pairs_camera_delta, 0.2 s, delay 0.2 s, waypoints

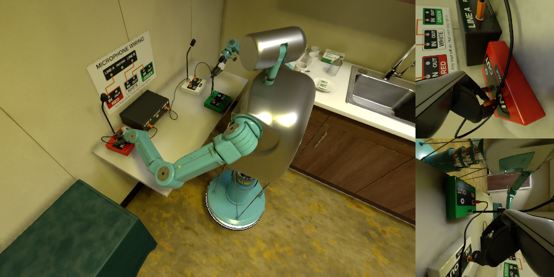R 32 -437 1375, -69 45 57, -6 74 -67, 23, tips 15 20 124, 15 73 126, 6 44 74. L -485 12 1084, -79 49 38, 22 79 -57, 3, tips 13 -34 124, 15 -59 126, 7 -45 63. Base. Camera 960, 6 -60 -80

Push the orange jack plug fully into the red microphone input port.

R: position x=-1 y=+0 z=+0 rotation rx=+0.0 ry=+0.1 rz=+0.2 grip=+1 thumb thumb_x=+0 thumb_y=-1 thumb_z=+1 index index_x=+0 index_y=+0 index_z=+0 middle middle_x=+0 middle_y=-1 middle_z=+0 | L: position x=+1 y=-1 z=-2 rotation rx=-0.4 ry=+0.6 rz=-0.1 grip=+8 thumb thumb_x=+1 thumb_y=+7 thumb_z=+0 index index_x=+0 index_y=-7 index_z=-1 middle middle_x=+0 middle_y=+1 middle_z=+2 | base forward=+0 left=+0 turn_left=+0.0
